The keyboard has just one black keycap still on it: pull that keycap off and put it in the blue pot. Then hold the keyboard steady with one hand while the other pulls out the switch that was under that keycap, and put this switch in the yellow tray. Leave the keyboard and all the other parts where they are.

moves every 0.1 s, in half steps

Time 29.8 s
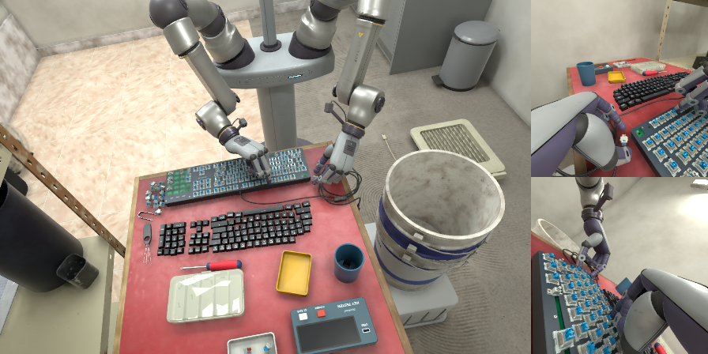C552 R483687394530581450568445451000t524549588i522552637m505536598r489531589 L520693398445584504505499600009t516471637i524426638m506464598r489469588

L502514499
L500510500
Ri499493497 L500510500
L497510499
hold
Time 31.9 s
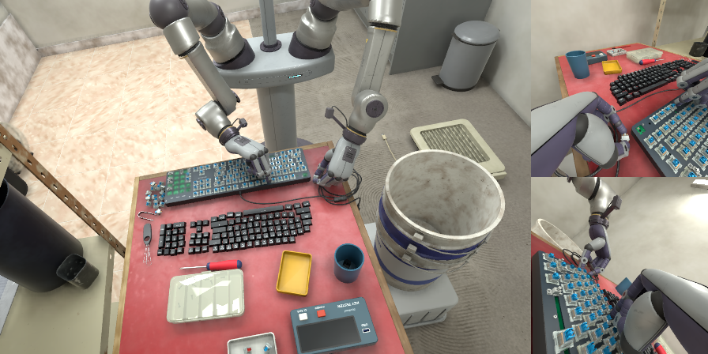C552 R483687394530581450568445451000t524549588i522552637m505536598r489531589 L520694397450585519512485598000t517462635i524436636m506467589r489472578

Lt500496499m500501495r500501495
Lt500495499i500504499m500501495r500501495
Lm500501495r500500495
Lm500501495
Lt500495499i500505499m500500496
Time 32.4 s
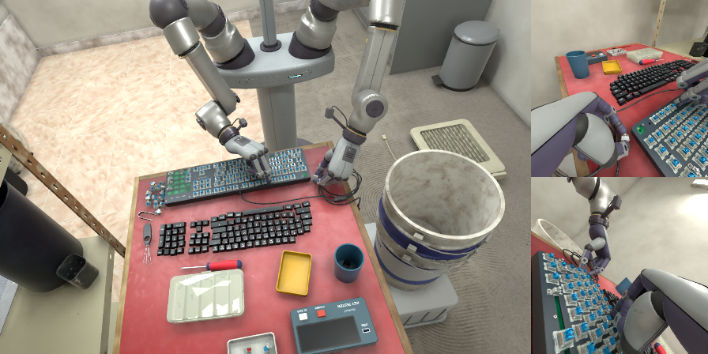C552 R483687394530581450568445451000t524549588i522552637m505536598r489531589 L520694397450585519512485598000t517462635i524436636m505469582r489472571

L500500500m500500497
Lt500494499m500499497
L500496500t501495499i500504499
L499494498t500499500i500501500m500500499
L499492498i500501500m500500503r500500501
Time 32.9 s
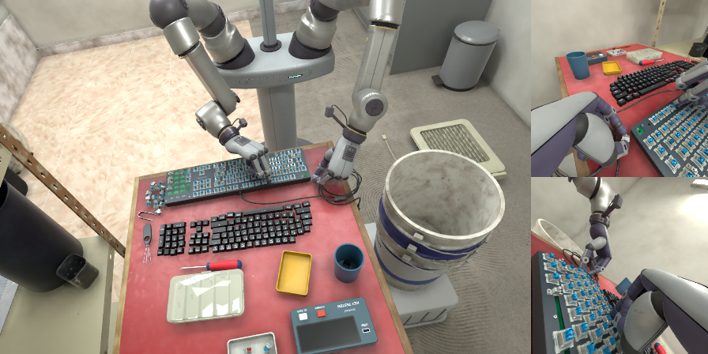C552 R483687394530581450568445451000t524549588i522552637m506536598r489531589 L520693397450585519512485598000t516461635i524436637m505468579r489472571

L500490500m500500505r500500503
L500486500m500499505r500499504
L500484500m500499504
L500482500m500500503r500500503
L502480499
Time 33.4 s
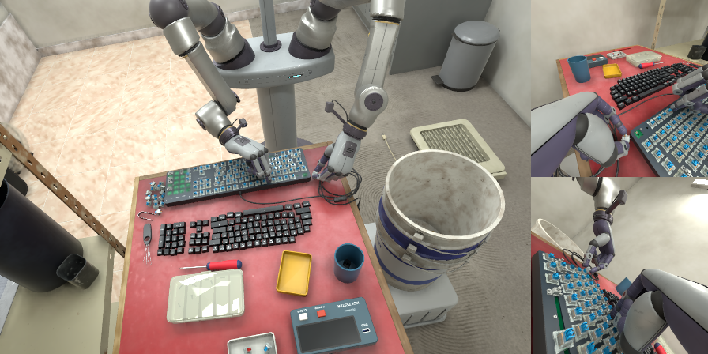C552 R483687394530581450568445451000t524549588i522552637m505536598r489531589 L520689397450585519511485598000t516461635i524436637m505467584r489472576

Ri499492497 L500484500m500500502
L500488500
L499492498
hold
hold
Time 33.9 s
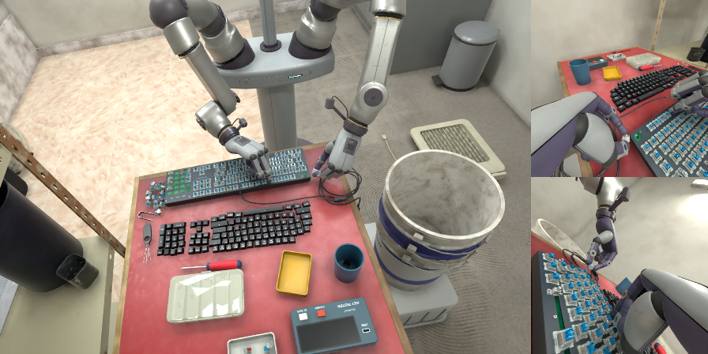C552 R483687394530581450568445451000t524549588i522552637m505536598r489531589 L520686397450585519512485598000t516461636i524436637m505467585r489472576

hold
R498518505 L499496492497502499500
R498506505 L500492483492506497500m500500502r500500501
R498482505 L498486475486510493500
R495452504 L498482468480516489500m500499503r500499502
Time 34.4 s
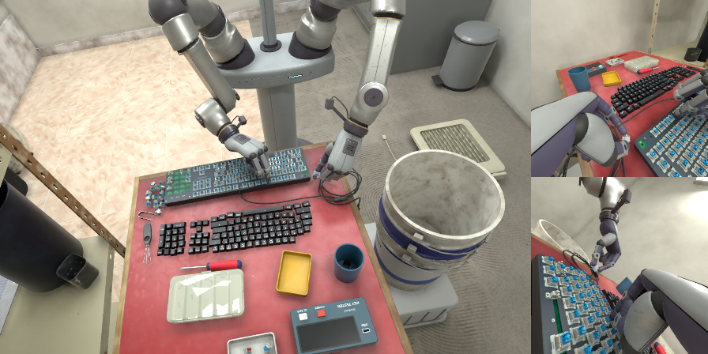C552 R482685395529582451568447450000t524548588i522547635m505536598r489531589 L520684393455588515517492598000t516461636i524436637m505467586r489472577

R486434508i500497499 L496480465476520484500
R478434515i500501500 L495482461474520483500
R469440524i500502501 L493484462474520483500
R462446528i500503501 L495486461475520482500
R460452529i500503501 L494486459476520484500
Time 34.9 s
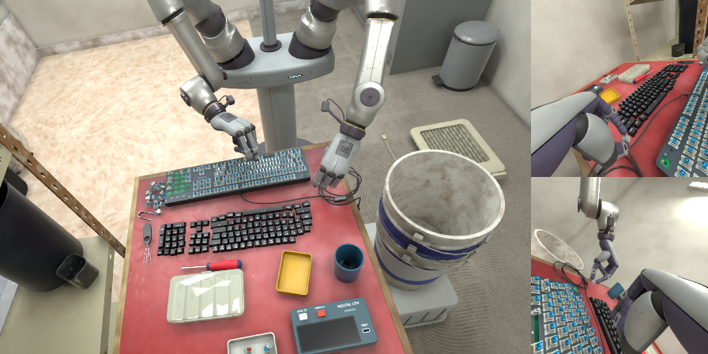C552 R474668400528583451569447450000t524548588i522550637m505536598r489531589 L520680382471596501536510593000t516461636i524436637m505467587r489471578

R462456528 L494488459476520484500
R465462525 L492490458475520482500r500500499
R472470520 L492492458475520480500m500501500
R481478512 L489496457476520479500
R488488507 L490496459476518479500r500501499
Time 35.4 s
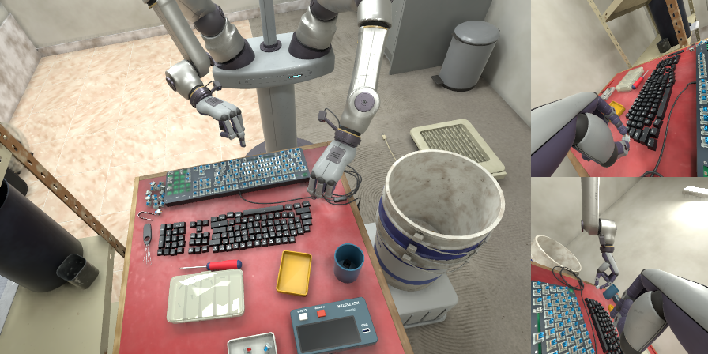C552 R467660405528583451569447450000t524549588i522552637m505536598r489531589 L518679370487598484555521581000t516461636i524436637m506467587r489471578

L490498459476518479500
R498498501 L489496457476520479500
L489500457476518479500
L487500458476518479500
L485502458476518479500
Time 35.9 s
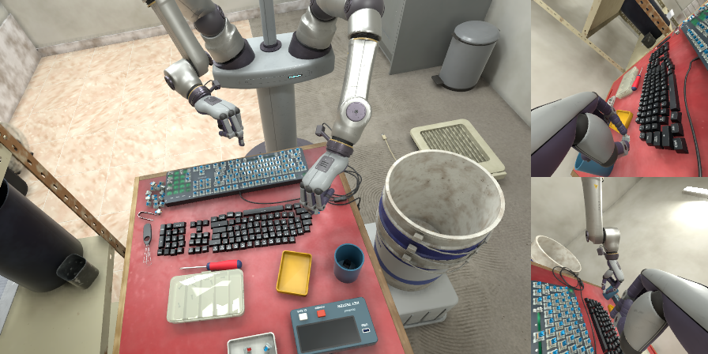C552 R467660406528583451569447450000t524549588i522552637m506536598r489531589 L516678358502593464573524564000t516461636i524436637m505467587r489472577

L485502458476518477500
L482502460476516477500
L482504460476516477500
L480506461478516477500
L478508462478516477500
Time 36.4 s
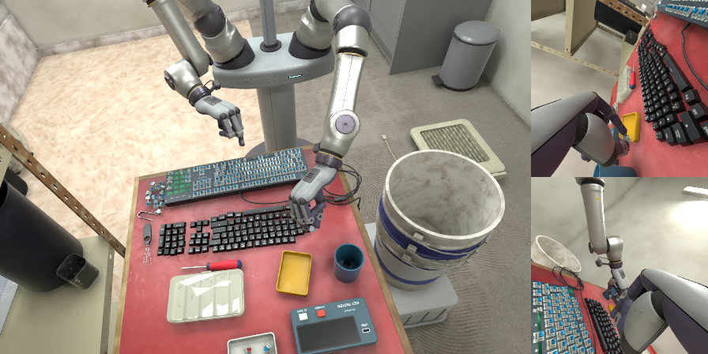C552 R467660406528583451569447450000t524549588i522552637m506536598r489531589 L511679347513582444586518547000t517461636i524436637m506467587r489472577

L475510460475516476500
L474510463476516477500
L473512466475514476500
L476516467476512477500
L476526467477508481500
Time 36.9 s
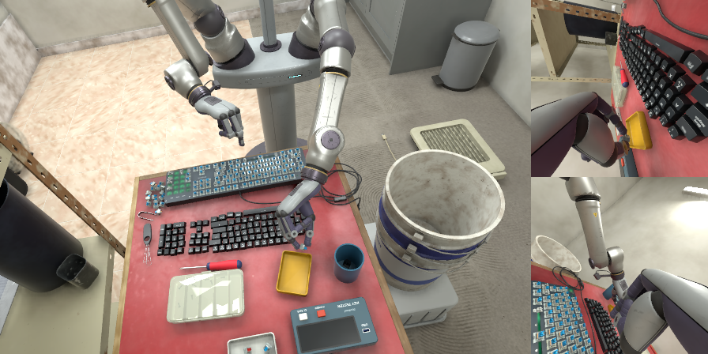C552 R467660406528583451569447450000t524549588i522552637m506536598r489531589 L505682337520564426594507532000t517461636i524436637m506467587r489472577

L481534469479504485500
L484534476484500492500
L491530482488498498500
L495522489492498501500
L498514494494498500500m500500501r500500501
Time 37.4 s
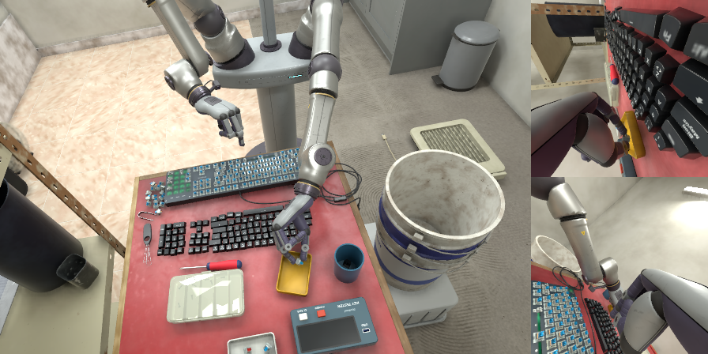C552 R467660406528583451569447450000t524549588i522552637m506536598r489531589 L502689332523554419595506531000t517461636i524436637m505467587r489472577

L498504496
hold
hold
hold
Lt500500501
Lt499500500i500501500m500500499
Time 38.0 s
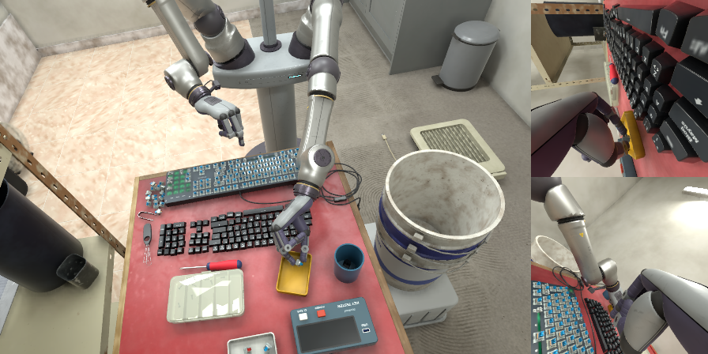C552 R467660406528583451569447450000t524549588i522552637m506536598r489531589 L502690332524553419595506532000t517462636i524436637m506467587r489472578

Lt500501500i500499500m500500499
Lt500505500i501494501m500499503r500499503
Lt500507501i501492501r500499507
Lm500497506r500498508
Lt500504500m500498508r500499506
